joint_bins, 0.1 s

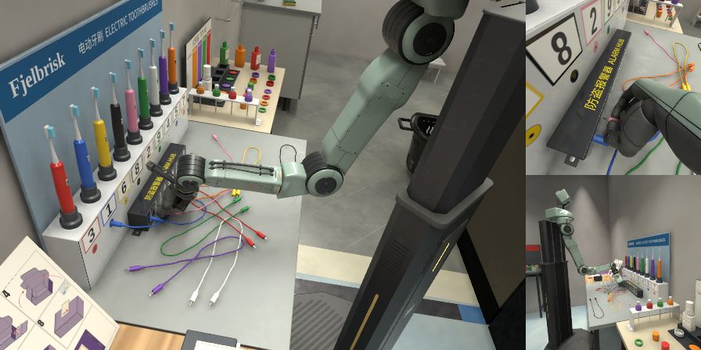R joints -56 13 84 -26 -86 118, 466 409 18, 14 45 -88, 59 -76 -29, 0, tips 24 42 129, 25 67 131, 8 54 75, -14 51 67. Torso joints 716. Base. Camera -314 815 844, 55 -58 -60, -66 -75 11

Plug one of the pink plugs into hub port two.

128 128 128 128 128 128 1 128 128 128 128 128 128 128 128 128 128 128 128 128 128 128 128
